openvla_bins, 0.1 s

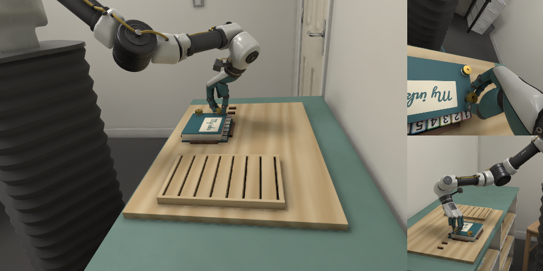R 52 -92 975, 9 90 42, -72 -24 66, 17, tips 15 28 125, 24 59 125, 6 60 125, -10 43 56, -22 42 51. Base. Camera 404, -9 -90 -43

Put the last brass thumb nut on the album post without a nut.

129 128 128 131 162 143 5 128 128 128 128 128 128 128 128 128 128 128 128 128 128 128 128 128 128
